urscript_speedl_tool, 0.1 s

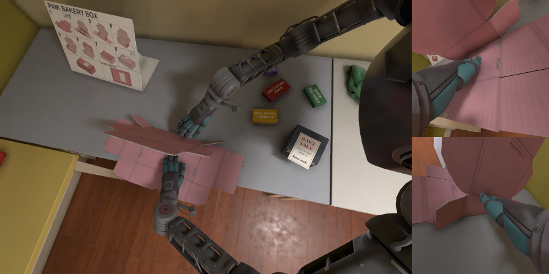R -68 708 287, 2 100 1, -89 2 -45, 26, tips 55 104 74, 31 139 101, 5 152 103, -18 145 98. L -184 789 77, -4 99 13, 15 14 -98, 30, tips 55 -104 74, 26 -143 96, 3 -153 102, -18 -145 97. Base. Camera 1545, -8 95 31, 100 9 0

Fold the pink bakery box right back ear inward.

speedl(in_tool([-0.054, -0.040, 0.019, -0.24, -0.03, -0.04]), a=5) # right
rq_move(178) # right
set_thumb([0.000, 0.000, 0.000]) # right
set_index([0.000, 0.000, 0.000]) # right
set_middle([0.000, 0.000, 0.000]) # right
set_ring([0.000, 0.000, 0.000]) # right
speedl(in_tool([0.000, 0.000, 0.000, 0.00, 0.00, 0.00]), a=5) # left
rq_move(216) # left
set_thumb([0.000, 0.000, 0.000]) # left
set_index([0.000, 0.000, 0.000]) # left
set_middle([0.011, 0.006, 0.005]) # left
set_ring([0.000, 0.000, 0.000]) # left
set_base([0.000, 0.000, 0.00])
